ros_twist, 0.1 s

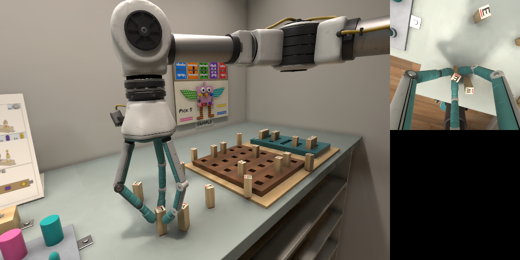R 465 204 41, 0 0 -100, -11 -99 0, 14, tips 0 -11 199, 13 7 199, -13 7 199. Base. Camera 183 303 258, 81 -53 -23, -56 -83 -5

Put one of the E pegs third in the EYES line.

twist: {linear: {x: -0.007, y: 0.005, z: 0.100}, angular: {x: 0.00, y: 0.00, z: 0.00}}
gripper: {position: 0.000}
thumb: {thumb_x: 0.000, thumb_y: 0.000, thumb_z: 0.000}
index: {index_x: 0.000, index_y: 0.000, index_z: 0.000}
middle: {middle_x: 0.000, middle_y: 0.000, middle_z: 0.000}
cmd_vel: {linear: {x: 0.000, y: 0.000}, angular: {z: 0.00}}
